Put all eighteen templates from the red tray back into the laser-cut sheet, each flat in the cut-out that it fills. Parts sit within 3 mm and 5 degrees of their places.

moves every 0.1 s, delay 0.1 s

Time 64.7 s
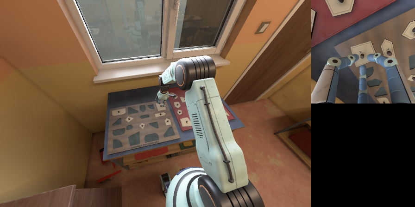C552 R519676386499600502433500425026t500479647i518510646m481511647e533555322 E487552

R554502509
R545504508
R535505506
R523505504499500499500
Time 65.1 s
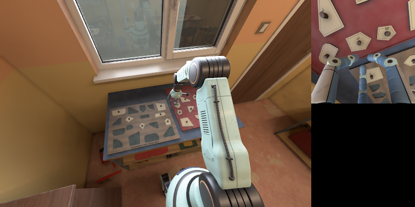C552 R541676390500600501433500425026t500479647i518510646m481510647e545556324 E487552

R513504502
R505503501
R501502500
hold
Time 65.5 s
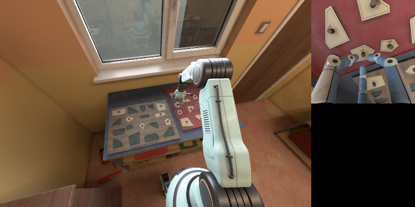C552 R550679391500600500433500425026t500479647i518510646m481510647e549558326 E487552

hold
R500504500
R501509499t500505500i496498500m504498500
R501512499
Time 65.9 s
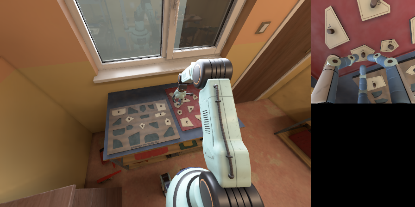C552 R550679391500600500433500425026t500479647i518510646m481510647e548559326 E487552

R501513500t500505500m504498500
R500511500t500505500i496498500m505498500
R500508500t500505500i496498500m504498500
Rt500505500i496498500m505497500
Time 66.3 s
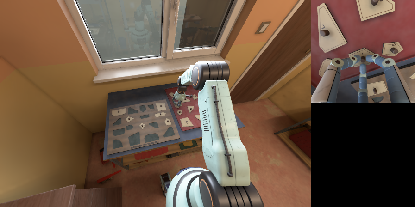C552 R550685391500600500433500425015t500485647i514508646m486508647e549562327 E487552

Rt500505500i496497500m505497500
Rt500501499i499499499m501499499
Rt500505497i493496496m507496496
R500500500t500510494i487492492m513492491
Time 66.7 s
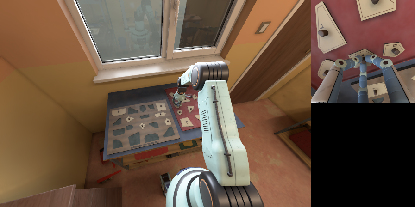C552 R550685391500600500433500425009t500489647i512507647m489507648e549563328 E487552

R500496500t500513493i484491490m516490489
R499491500m516491490
R495486499
R489484498m515492491
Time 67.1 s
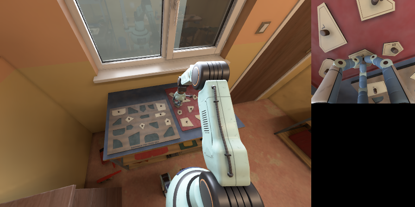C552 R550684391500600500433500425007t500490646i510506646m490506646e549561327 E487552

R477484497500499500500
R465486496500498500500
R453489494500498500500
R447493493500497500500
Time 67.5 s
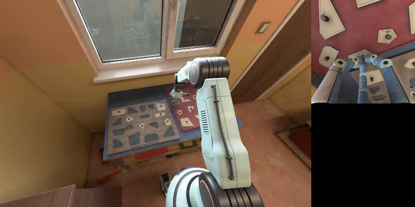C552 R540677390501600500434501424007t500490646i510506646m490506646e543556324 E487552

R442496492500497500500
R442499493500497501500
R441500493499497501500
R442500493499497500500
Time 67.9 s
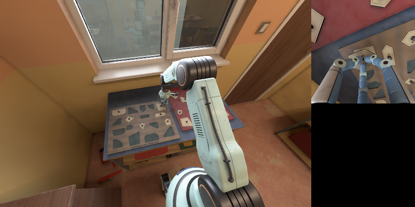C552 R516675387501600501438501422007t500490646i510506646m490506646e531556322 E487552

R441501492500497500500
R444503492500497501500
R448506493500497501500
R456508495500498500500
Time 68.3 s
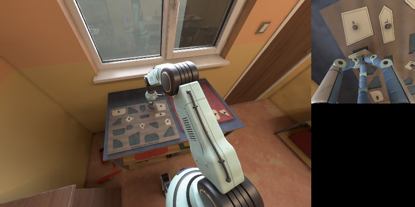C552 R490675384501600500441500419007t500490646i510506646m490506646e518560320 E487552

R465511496500498500500
R476512497
R486510498
R494507499
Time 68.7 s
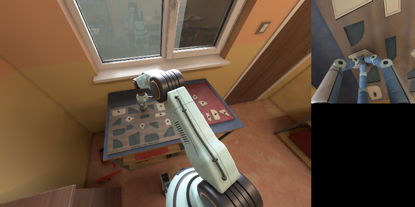C552 R475680382501600500444501417007t500490646i510506646m490506646e510568319 E487552

R498503500
hold
hold
hold
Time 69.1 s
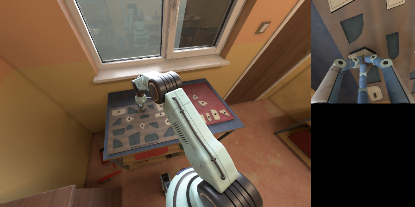C552 R473682382501600500444501417007t500490646i510506646m490506646e509569320 E487552

R501501500
R501504500
R501506500
R501505501500501500500
R501505501
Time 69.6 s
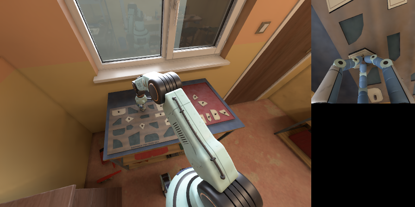C552 R473683382501600500444500417007t500490646i510506646m490506646e509570320 E487552

R500506500
R500505500
R500503500
hold
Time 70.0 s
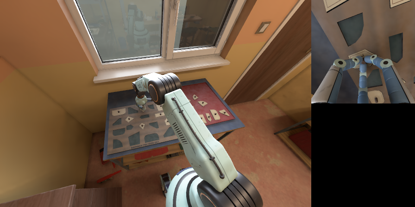C552 R473685382501600500443500418006t500490646i510506646m490506646e508572321 E487552

hold
Rt500506497i492495496m508496496
R500502500t500501500i499500500m501500500
Rt500498500i502501500m498501500
R500500499t500496500i504502500m496502500
R500496499t500491500i507504500m493504500
R501489500t500490500i507504500m493504500
R506484502500501500500t500494500i504502500m496502500
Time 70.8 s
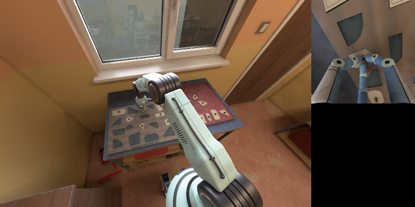C552 R473685381501600500443500418015t500485646i514508646m486508646e508571320 E487552

R512483504500503500500
R524486507500507500500
R536489510501511500500
R549492514501514500500
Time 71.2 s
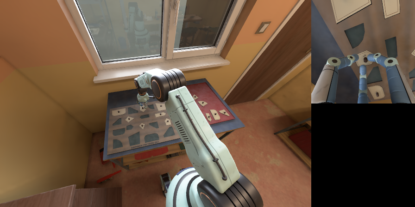C552 R479678383501600500439501421026t500479646i518510646m482510646e512565320 E487552

R558496516500516500500
R561499517500517500500
R562500517500518500500
R561500516501518500500
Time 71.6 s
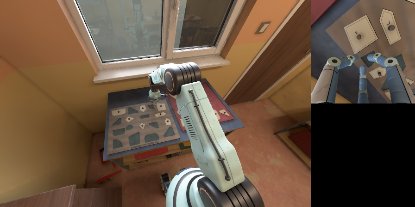C552 R503676390501600501422501438026t500479646i518510646m482510646e525561323 E487552

R563500517501518500500
R562500517501517500500
R561500517500517500500
R561500517500518499500
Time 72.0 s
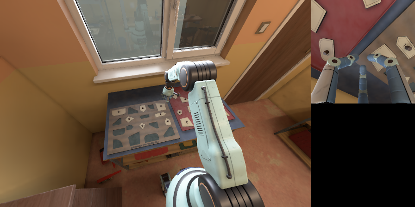C552 R530676397500600502408501461026t500479646i518510646m482510646e539561326 E487552

R561500517501518499500
R561500517501517500500
R561500517501517500500
R562500517501518500500
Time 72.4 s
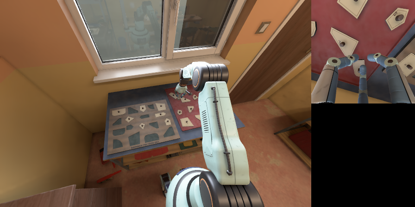C552 R557676404501600502401501487026t500479646i518510646m482510646e552566329 E487552

R560500517501518500500
R554502515501515500500
R547504513501513500500
R535505510501510500500
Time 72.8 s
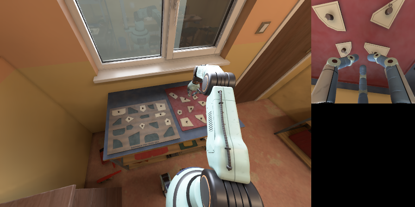C552 R581676411501600502401500510026t500479646i518510646m482510646e566577332 E487552

R525505507501507500500
R514504504501505500500
R507504502
hold
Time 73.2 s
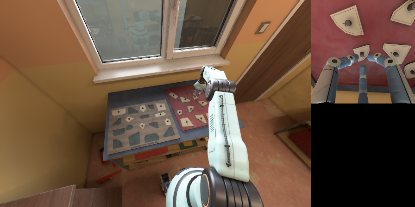C552 R595678414500600504403500525026t500479646i518510646m482510646e573587333 E487552

hold
hold
R500504500
R500509500t500504500i497498500m504498500
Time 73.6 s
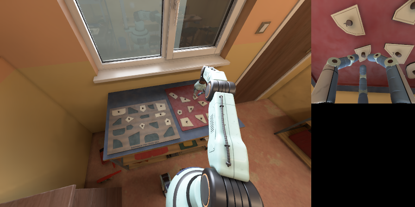C552 R596679415501600504403500525026t500479646i518510646m482510646e573588333 E487552

R500513500
R500513501t500504500i496498500
R500510500t500504500i496498500m504498500
R500507500t500504500i496498500m504498500
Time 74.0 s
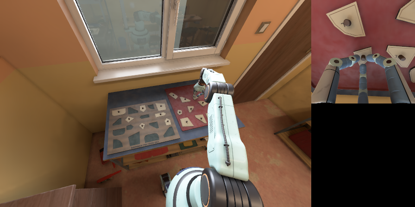C552 R596683415501600504403500525019t500483646i516509646m485509646e573592333 E487552

R500504500t500504500i496498500m504498500
Rt500504500i496498500m504498500
Rt500504500i496498500m504498500
Rt500502499i497498499m503498499
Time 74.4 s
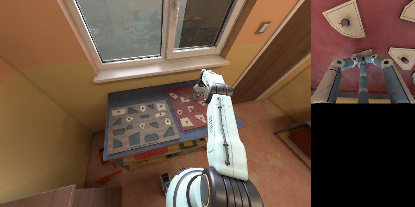C552 R596686415501600504403500525010t500487647i512507647m489507647e573593333 E487552

R500499500t500506496i491495494m509495494
R500496500t500511493i486492490m514492490
R499491500t500512494i485491490m515491490
R495486498499498500500
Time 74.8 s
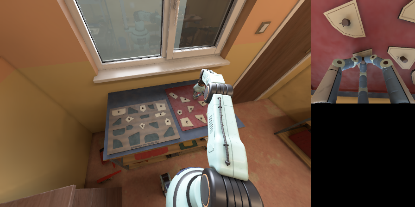C552 R596684415501600504403500525007t500488646i510506646m490506646e573592333 E487552

R488484496499496500500t500511494
R477483494500493500500m514492491
R466485490500489500500
R453489487500484500500
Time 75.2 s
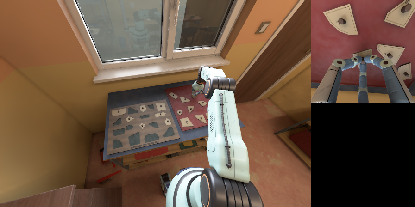C552 R589677413500600504401500517007t500489646i510506646m491506646e570583332 E487552

R444493485500481500500
R441496483499481500500
R442499483499481500500
R442500484499480500500
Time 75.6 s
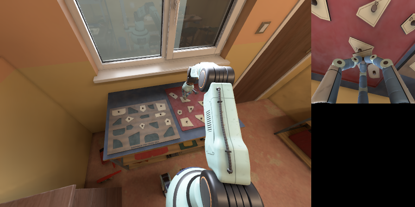C552 R568675407500600504400500493007t500489646i510506646m491506646e558568330 E487552

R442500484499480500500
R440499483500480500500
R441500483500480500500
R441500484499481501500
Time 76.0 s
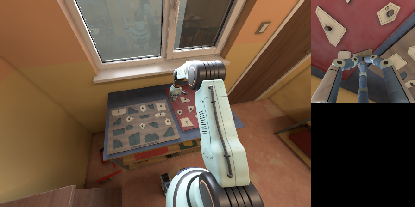C552 R542675400499600503407501463007t500489646i510506646m491506646e545561327 E487552

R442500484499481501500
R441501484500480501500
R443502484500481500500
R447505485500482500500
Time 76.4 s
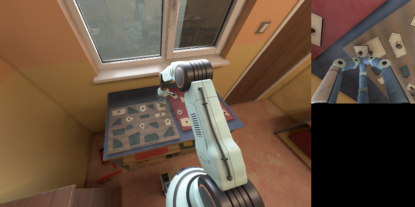C552 R512675392498600502425500434000t500492644i506503643m494503643e532559324 E487552

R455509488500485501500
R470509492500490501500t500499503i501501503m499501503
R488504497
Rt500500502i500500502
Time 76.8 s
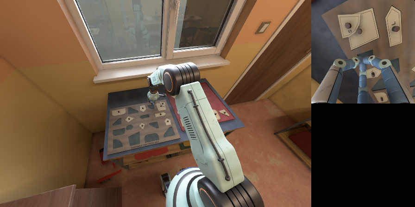C552 R496678387498600502439500421000t500491645i507504645m493504645e522561322 E487552

R501500500500500500500t500500501i501501501m498501501
R503498501t500488500i510506500m489506500
R507495502500502500500
R516492504499504500500
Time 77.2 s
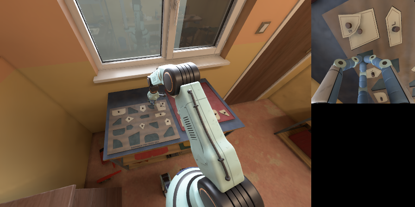C552 R497677388498600502439500421012t500485647i512506646m488507646e522561322 E487552

R525491507499506499500
R532492509499508499500
R536493510499508499500i501501500
R530497509499507499500
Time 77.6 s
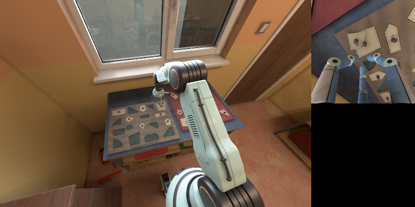C552 R508674391499600501431500428025t500479647i518510646m482510646e527559323 E487552

R522500507500505499500
R514502504500503499500
R507501502
R503501501500501500500
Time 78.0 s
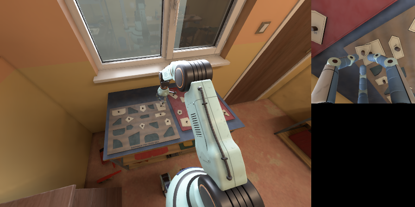C552 R517674393500600500426500432026t500479647i518510646m482510646e532559324 E487552

hold
hold
R499502499
R499506499
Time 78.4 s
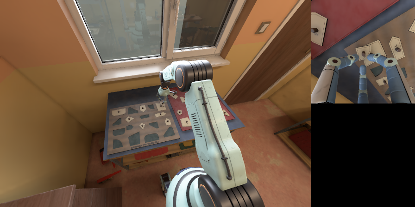C552 R518674393500600500426500433026t500479647i518510646m482510646e532560324 E487552

R499511500
R499514500t500505500i496498500m504498500
R500516499
R500515500t500505500i496498500m504498500
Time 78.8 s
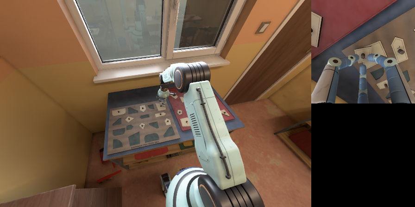C552 R517679393500600500426500433022t500481647i517510647m483510647e532562325 E487552

R500511500t500505500i496497500m504498500
R500508500t500505500i496497500m504498500
Rt500505500i496497500m504498500
Rt500505500i495498500m504497500
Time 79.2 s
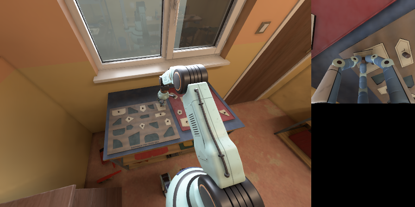C552 R517684393500600500426500433011t500488647i512507647m488507647e532565327 E487552

Rt500501499i498499499m501499499
Rt500505497i492496496m507496496
Rt500510494i487492491m513492491
R500497500t500513493i484491490m517491490
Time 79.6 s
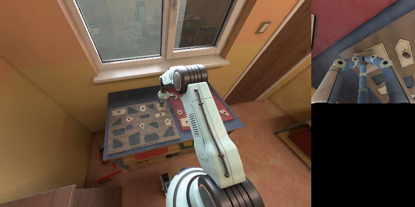C552 R517684393500600500426500433008t500489646i511506647m489506646e532565327 E487552

R499493499500499500500i485491490m516491490
R495488498500498500500
R489486497500496500500
R478486494500492500500
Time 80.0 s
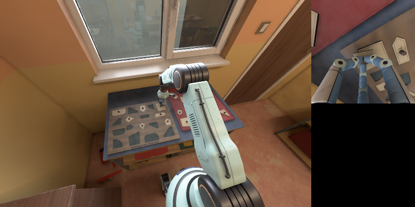C552 R516680393500600500427500431006t500490646i510505646m489506646e531563326 E487552

R467489490500488500500i485493491m515492491
R459497486499486500500
R457506484499485500500i484497492m512492492
R465509490500487500500
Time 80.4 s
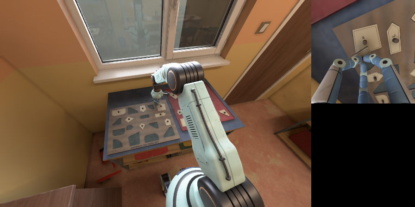C552 R502676389500600500441500419006t500489646i511503646m491507645e525561323 E487552

R476511494500491500500m512489492
R487510497500495501500
R493507498500498501500
hold
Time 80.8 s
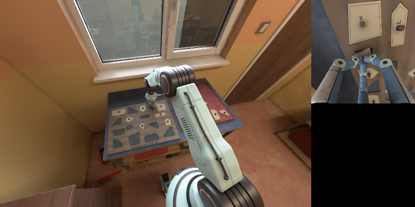C552 R492680386500600500451500413007t500489646i510504646m490507646e519564322 E487552

hold
Rm513488490
hold
hold
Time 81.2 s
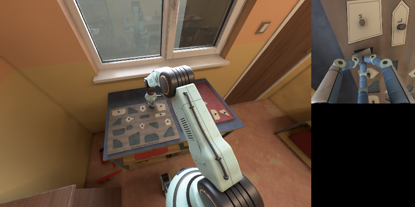C552 R492681386499600500451500413007t500489646i510505646m490506646e519565322 E487552

R500496500
R500492500
R500490500500501500500
R500491500500503501500
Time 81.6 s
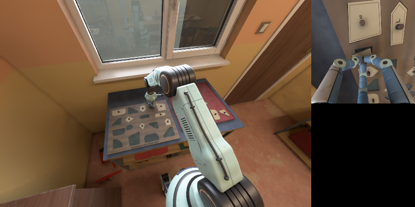C552 R492679386499600500451500413007t500489646i510505646m489506646e519563322 E487552

R501494500499506501500
R501498500499510502500
R500503500499512502500
R500506500499512502500
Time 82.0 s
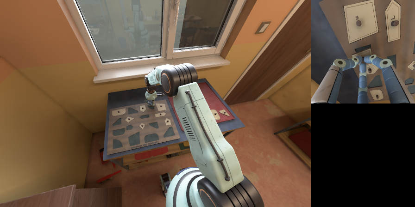C552 R492677386497600500441498419007t500489646i510505646m489506646e520562321 E487552

R501509500499509502500
R501510499499507502500
R500508499
R500506500500502501500
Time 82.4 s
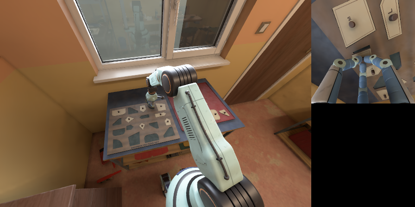C552 R492680386495600499432496427007t500489646i510505646m489506646e521564323 E487552

hold
R500501500
hold
hold
R500501500500498501500
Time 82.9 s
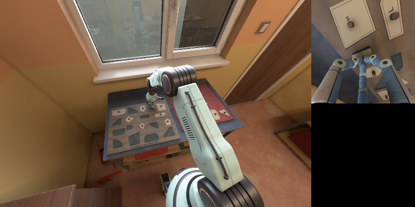C552 R492682386494600499431495428007t500489646i510505646m489506646e521564323 E487552

R500504499501496502500
R500505499501496502500
R500505500501498502500
R500506500500499501500
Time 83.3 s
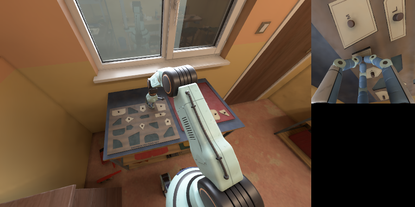C552 R492683386491600500434494425007t500489646i510505646m489506646e521565323 E487552

R500506500
R500504500
Rt500509495i490498495m508491494
Rt500511494i489497494m510491493
Rt500512493i487496493m512490492
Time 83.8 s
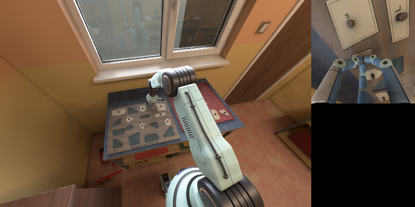C552 R492685386491600499435493425007t500489646i510505646m488505646e521566324 E487552

Rt500513493i486494492m515490491
Rt500506497i493497497m508495496
R500502500t500499500i500500501m500499500
Rt500497500i502501500m498501500
Rt500496500i503502500m496502500
R500498500t500491501i507504500m494504500
R500492500t500490501i508505500m494505500
R503487501i506503501m497503501
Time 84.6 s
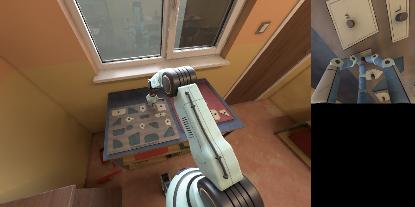C552 R492684385491600499435493425019t500483646i514508646m483508646e521566324 E487552

R507484502500501500500t500498500
R517485505500502500500i501500500
R529487508500504499500
R541491511499505498500
